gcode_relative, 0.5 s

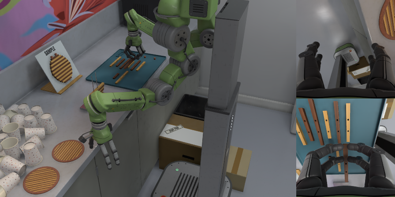R 461 -222 90, 0 -1 -100, -100 0 0, 7, tips 18 -11 130, 18 11 130, -18 11 131, -18 -11 131. L 251 517 42, 0 0 -100, 87 -50 0, 126, tips 18 74 147, 18 -74 147, -18 -74 147, -18 74 147. Base. Camera -308 1288 940, 34 -75 -56, -92 -40 -3

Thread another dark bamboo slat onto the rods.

T1 G91 G1 X41.9 Y101.3 Z47.4 A0.0 B0.0 C0.0 S0.0
T1 M100 (index) 0.0 -1.0 -0.5
T1 M100 (middle) 0.0 -1.0 -1.0
T1 M100 (ring) 0.0 1.0 -1.0
